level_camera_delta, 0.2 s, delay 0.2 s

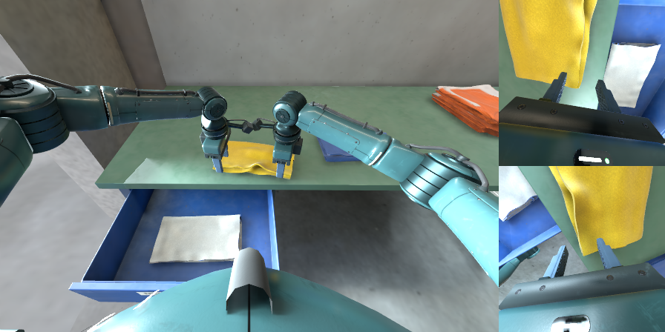R 100 426 425, 4 99 11, 25 -12 96, 55. L -86 425 446, 2 99 11, -18 12 -98, 55. Base. Head 0 45. Camera 1284, 0 71 71, 100 0 0

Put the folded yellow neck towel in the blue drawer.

R500502500500500500500 L500501502500500500500 B500500500 E500500
